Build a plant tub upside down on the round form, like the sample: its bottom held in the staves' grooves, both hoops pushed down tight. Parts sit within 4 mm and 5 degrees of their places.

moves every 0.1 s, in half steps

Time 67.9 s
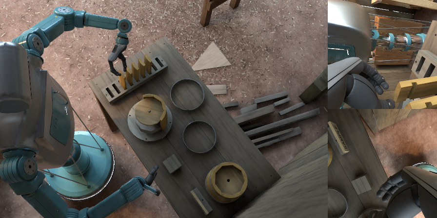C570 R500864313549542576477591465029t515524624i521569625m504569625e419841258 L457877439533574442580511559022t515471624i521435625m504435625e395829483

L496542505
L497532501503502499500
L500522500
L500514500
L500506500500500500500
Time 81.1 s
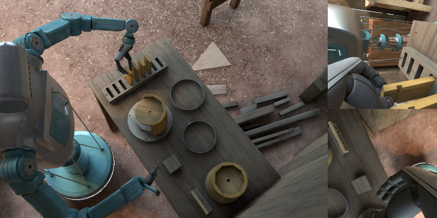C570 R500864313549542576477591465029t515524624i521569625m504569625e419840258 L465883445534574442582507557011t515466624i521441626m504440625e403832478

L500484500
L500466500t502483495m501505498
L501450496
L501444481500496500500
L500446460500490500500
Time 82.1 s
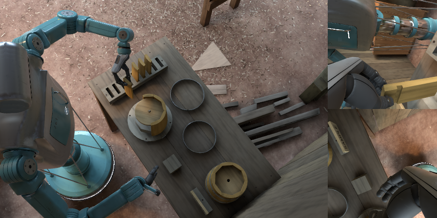C570 R500864313549542576476591465029t515524624i521569625m504569625e419841258 L465869419543575449572506569010t515466625i521441626m505440625e398833480

L504504388498482499500
L507502387498478499500
L511500388498476499500
L518498391500474500500
L530496394500472500500
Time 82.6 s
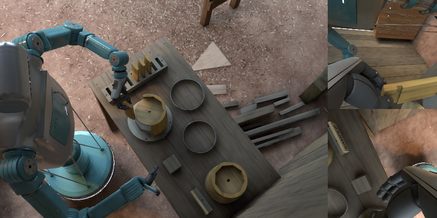C570 R500864313549542576477591465029t515524624i521569625m504569625e419841258 L468869389552575459556507583010t515466625i521441626m505440625e403842470

L543492399498470499500
L553490407498470499500
L559496424500470500500
L560506444501472498500
L547522473501480498500
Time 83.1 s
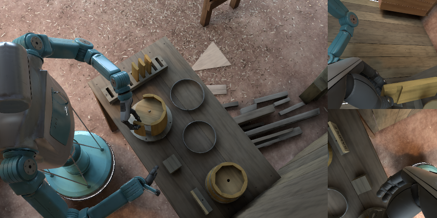C570 R500864313549542576476591465029t515524624i521569625m504569625e419841258 L481868367562574473532508595010t515466625i521441626m505440625e414848451

L531534497500488500500
L515534510500494500500
L505524510
L502512507
hold
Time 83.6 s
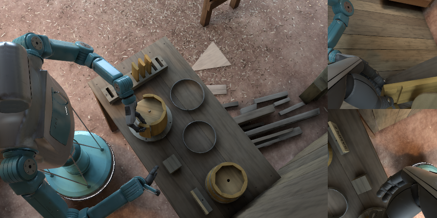C570 R500864313549542576477591465029t515524624i521569625m504569625e419841258 L486874368563574477526508596010t515466625i521441626m505440625e413850449

hold
hold
L500504504502500501500
L500510511
L501514513503500503500
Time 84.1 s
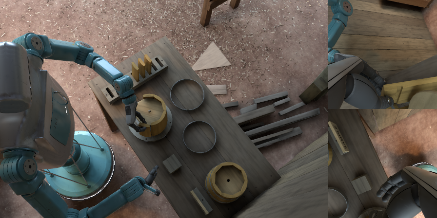C570 R500864313549542576477591465029t515524624i521569625m504569625e419841258 L486875369563574478526507596010t515466625i521441626m505440625e413850450

L501518513504500501500
L501520509506502500500
L500520504509502499500
L502514501507500498500
L499512502
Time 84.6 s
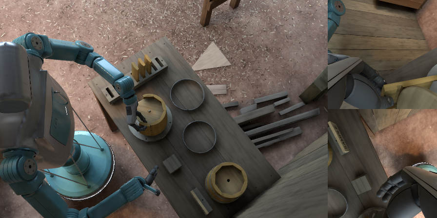C570 R500864313549542576477591465029t515524624i521569625m504569625e419841258 L486880371563576481527502596010t516466625i521441626m505440625e413849450

L500508504498500499500
L503504510496500500500
L503502510493500502500
L503500510493500502500
L502500505495500502500
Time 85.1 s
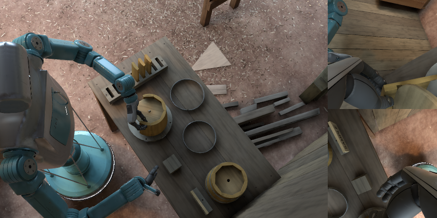C570 R500864313549542576477591465029t515524624i521569625m504569625e419841258 L487881373562575478527506596010t516466625i521441626m505441625e412849451

hold
L500500500
hold
Lt502487496i500509497m500503499
Lt501496499i500503499m500501500
Lt500501500i500499500m500499500
Lt500501500m500499500
Lt500502500i500498500m500498500
Lt500502500i500498500m500497500
Lt500506500i500494500m500494500
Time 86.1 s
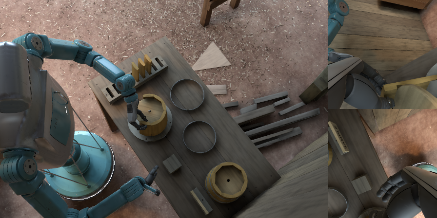C570 R500864313549542576477591465029t515524624i521569625m504569625e419841258 L487881373562575477527507596017t516469625i521438626m505437625e411849451

Lt500504500i500495500m500496500
Lt500502499i500498499m500499500
L500500500
hold
hold
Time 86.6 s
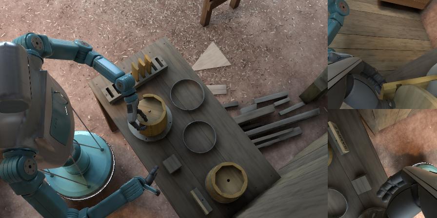C570 R500864313549542576477591465029t515524624i521569625m504569625e419841258 L487881373562575477527507596022t516472624i521435625m505435625e412849451

L500498500
L500492500
L500482500
L501472503499496502500
L502464505500490504500
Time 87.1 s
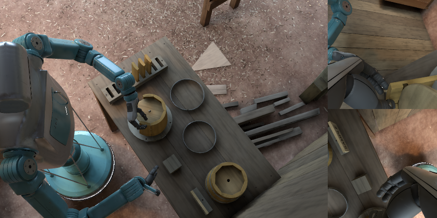C570 R500864313549542576477591465029t515524624i521569625m504569625e419841258 L487877373561576479524508597023t516472624i521435625m505435625e412849452

L505468515499480508500
L507476526496472511500
L510486542493468512500
L514490559492466514500
L515494568490466515500
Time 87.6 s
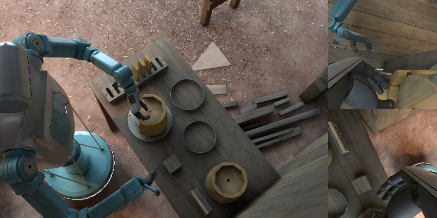C570 R500864313549542576477591465029t515524624i521569625m504569625e419841258 L489872383557581490499513599023t516472624i521435625m505435625e410848455

L514496570487468517500
L511498571487468518500
L510500570487468518500
L509500566487470518500
L508502563486470520500e484498513
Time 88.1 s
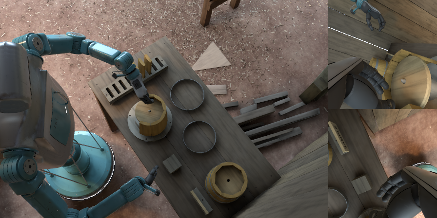C570 R500864313549542576477591465029t515524624i521569625m504569625e419841258 L492872403543590494465522591023t516472624i521435625m505435625e404847462

L505500560486470520500e486498510
L504500557485472522500e487496512
L503502555485472522500
L503502555484472520500
L502500552484472520500
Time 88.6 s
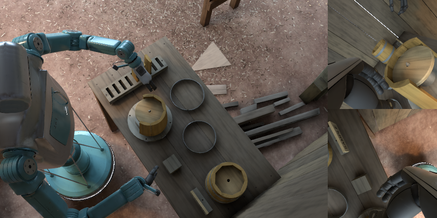C570 R500864313549542576477591465029t515524624i521569625m504569625e419840258 L492872417528596491440525576023t516472624i521435625m505435625e401846465

L500500549483472521500
L499500547481472521500
L499502547482472519500
L499502547482472519500
L498500544482470519500
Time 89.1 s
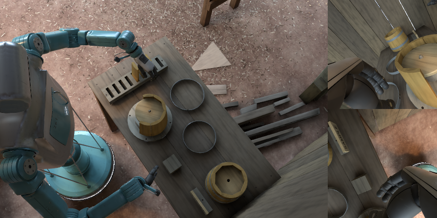C570 R500864313549542576477591465029t515524624i521569625m504569625e419840258 L492873431512597478416521550023t516472624i521435625m505435625e399845468

L498500544482470519500
L498502544483472517500
L496502544481470516500
L496500544482470514500
L497502542482470514500
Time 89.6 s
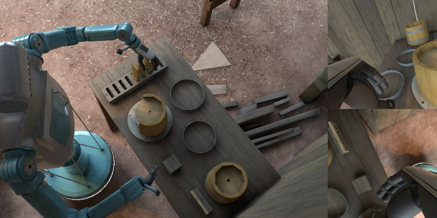C570 R500864313549542576477591465029t515524624i521569625m504569625e419840258 L491873442505593464403513522023t516472624i521435625m505435625e396844470

L497502542482468514500
L495502541482468513500
L495502541483468511500
L496502539484466509500
L496502537482466508500
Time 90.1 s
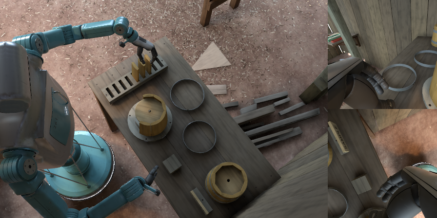C570 R500864313549542576477591465029t515524624i521569625m504569625e419840258 L490873453508586450401504489023t516472624i521435625m505435625e391845471

L497504535483466506500
L496506533485466505500
L496506528486466503500
L496508526486464503500e481520482
L498510523485464501500
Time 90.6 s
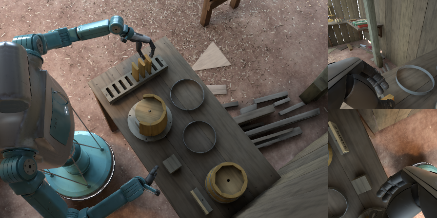C570 R500864313549542576477591465029t515524624i521569625m504569625e419840258 L490874461523579443410496458023t516472624i521435625m505435625e386848469

L498512516486468497500
L496520509491474496500
L498526506494482498500
L499530502496490499500
L500528500
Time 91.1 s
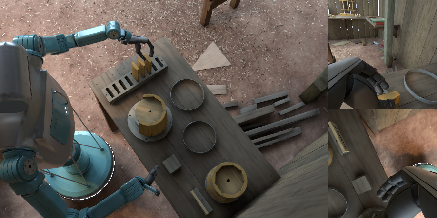C570 R500864313549542576477591465029t515524624i521569625m504569625e419840258 L490880463535574442418494443023t516472624i521435625m505435625e382853463

L500520500
L500514500
hold
hold
hold
Lt500495500i500504500m500505500
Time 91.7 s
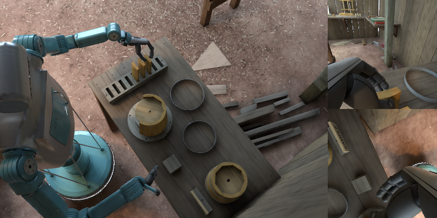C570 R500864313549542576477591465029t515524624i521569625m504569625e419840258 L490883463535574442418494443022t516472624i521435625m505435625e382854462

hold
Li500504500m500505500
Lt499496500i500505500m500505500
Lt499501500m499500500
Li500505500
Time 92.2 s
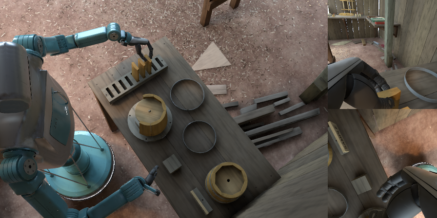C570 R500864313549542576477591465029t515524624i521569625m504569625e419840258 L490883463535574442418494443014t515469625i521441626m504440626e382854462

Lt500494499i500502499m500503499
Lt501486496i499505498m500506498
Lt502482494i499508496m501507497
Lt502484495
L500498500t502484495i500510496
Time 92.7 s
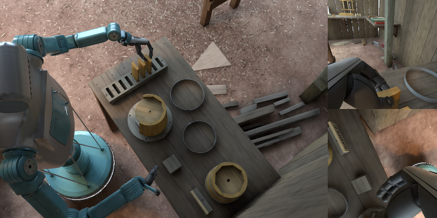C570 R500864313549542576477591465029t515524624i521569625m504569625e419840258 L490883463535574442418494443011t516467624i521441625m505441625e382854462

L500492500
L500478500t501484495i499509497m500506498
L500460500
L506442496
L514428490
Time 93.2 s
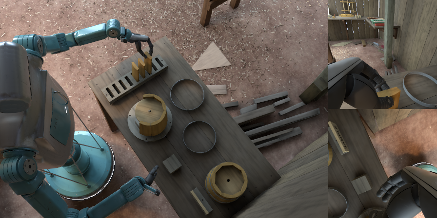C570 R500864313549542576477591465029t515524624i521569625m504569625e419840258 L491873462535574443418494443011t515467624i520441625m504441626e383852464

L524424477
L533426459
L532428439
L522432427
L510438418
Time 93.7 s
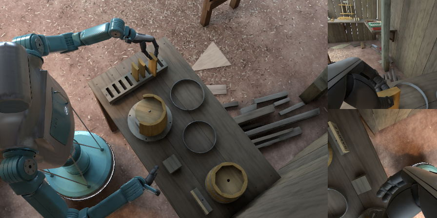C570 R500864313549542576476591465029t515524624i521569625m504569625e419840258 L497853447535574443418494442011t515467624i520441625m504441626e394850464

L499444414
L487450410
L477456408499502502500
L472464406
L467474406
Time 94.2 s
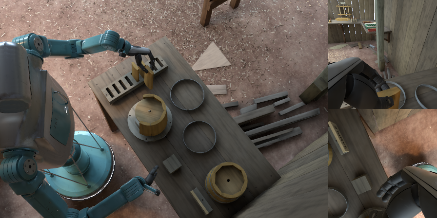C570 R500864313549542576477591465029t515524624i521569625m504569625e419840258 L492842423534574443418493443011t515467624i520441625m504441626e402852456

L462484404
L457492404
L457502406
L456516408
L457530411
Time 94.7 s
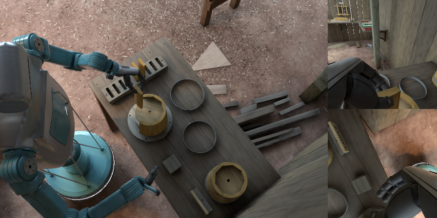C570 R500864313549542576476591465029t515524624i521569625m504569625e419840258 L480842397534574442418493443011t515467624i520441625m504441626e403857443

L457540415
L461554423e458522465
L467568430e450520474
L477578442e449516483
L488582459e452512492
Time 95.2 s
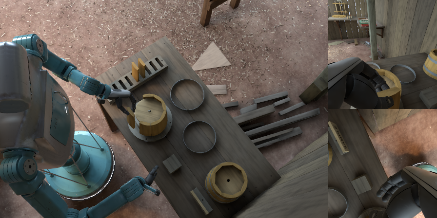C570 R500864313549542576477591465029t515524624i521569625m504569625e419841258 L471860379534574442418493443011t515467624i520441625m504441626e391863434

L498576478e461506500
L507566494e474502507
L511548504e486500510
L510530506e493498508
L507516505e498498506
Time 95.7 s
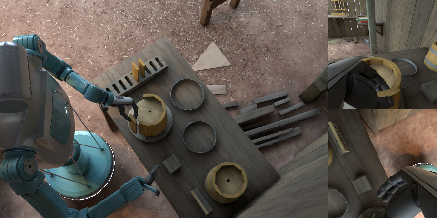C570 R500864313549542576477591465029t515524624i521569625m504569625e419840258 L473873378534574442418493443011t515467624i520441625m504441626e384864436

hold
hold
hold
L503504503501500498500t502485495i500509497m500507497
L508508507503500497500
L509514510507502494500
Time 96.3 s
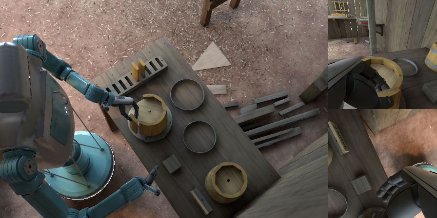C570 R500864313549542576477591465029t515524624i521569625m504569625e419840258 L474875378535574443418495443011t516467624i521441625m504441626e384864436

L508516507507502492500
L504520506507500492500
L503522503505500491500
L502518501
L502512501501500496500
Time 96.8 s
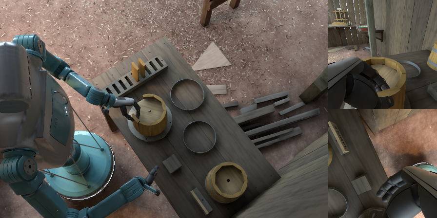C570 R500864313549542576477591465029t515524624i521569625m504569625e419840258 L475880380539575447417503444011t516467624i521441625m504442626e382864438

L503504503499500502500
L506502507497500507500
L509500505495500507500
L507500505496500505500
L503500503497500503500
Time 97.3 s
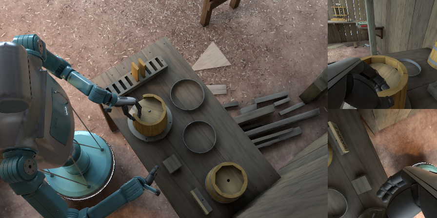C570 R500864313549542576477591465029t515524624i521569625m504569625e419840258 L477881381536575445417499444011t516467624i521441625m504442626e383863438

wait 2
Lt500488497i500507498m500505498
Lt500496499i500502499m500502499
Lt500501500i500499500m500499500
Lt500501500
Lt500502500i500498500m500498500
Lt500502500i500498500m500497500
Lt500504500i500496500m500496500
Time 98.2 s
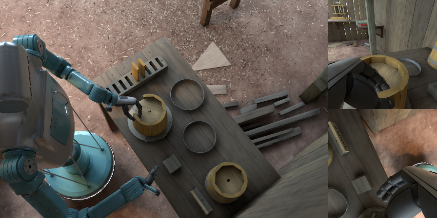C570 R500864313549542576477591465029t515524624i521569625m504569625e419840258 L477880381536575444417498444016t516470625i521438625m504439626e384863439

Lt500502500m500495500
hold
hold
hold
Lt499500500
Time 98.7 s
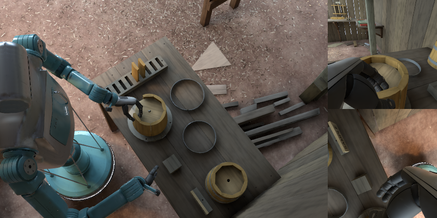C570 R500864313549542576477591465029t515524624i521569625m504569625e419840258 L477881381536575444417498444022t516472625i521435625m504434626e384863439

hold
L500492500
L501482503
L502472511501500503500
L503466525e517492522
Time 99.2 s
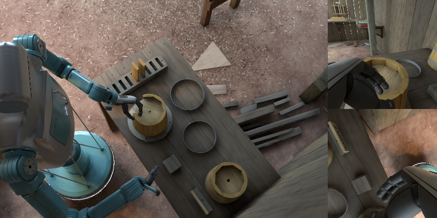C570 R500864313549542576477591465029t515524624i521569625m504569625e419840258 L477877382536575444417497444023t515472625i521435625m504434626e385863439

L507470554500500504500e514486546
L510480581500500506500e505480564
L510490598500500504500e495472575
L509498604500500504500
L510502609
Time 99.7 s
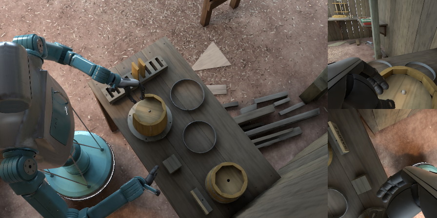C570 R500864313549542576477591465029t515524624i521569625m504569625e419840258 L480873403532577445418494444023t515472625i521435625m504434626e385857456

L507504610499500502500
L505506609499500502500
L505506609e475446570
L503506610
L501506610498498499500
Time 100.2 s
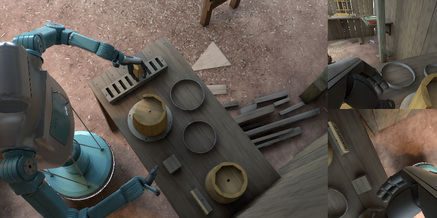C570 R500864313549542576477591465029t515524624i521569625m504569625e419840258 L481874433531577444417493444023t515472625i521435625m504434626e379843475

L501508605496498499500
L501510599497498497500
L500518577497498497500
L499526553
L499530525498500499500
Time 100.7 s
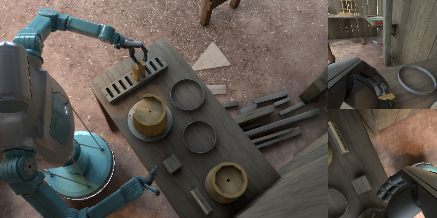C570 R500864313549542576477591465029t515524624i521569625m504569625e419840258 L482878456533574442418493443023t515472625i521435625m504434626e374833484

L499528508
L500522500
L501514498
hold
hold
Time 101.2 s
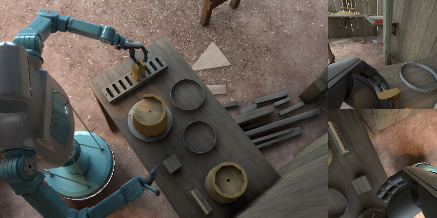C570 R500864313549542576477591465029t515524624i521569625m504569625e419840258 L482883457534574442418492443023t515472625i521435625m504434626e374834483

hold
Lt500494500i500505500m500506500
hold
Lt500494500i500505500m500506500
Li500505500m500506500
Lt500496499i500502499m500502499
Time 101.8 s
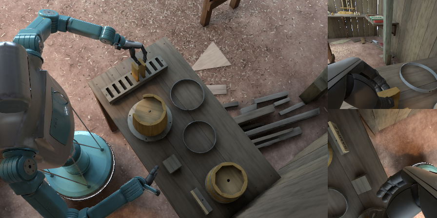C570 R500864313549542576477591465029t515524624i521569625m504569625e419840258 L482882457534574442418493443013t515468625i521440626m504441627e374834483

Lt501489497i500505498m500503498
Lt502483494i499508497m501504497
Lt502483494i499509496m501505497
L499498502i499511496m501507497
L499492502
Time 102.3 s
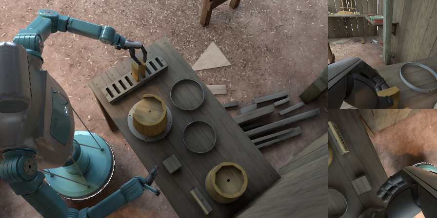C570 R500864313549542576477591465029t515524624i521569625m504569625e419840258 L482882457533574442418492443011t515466624i521440625m505440625e374834483

L500478500
L501460498
L505448493500504500500
L513444482500510500500
L524456460500516500500
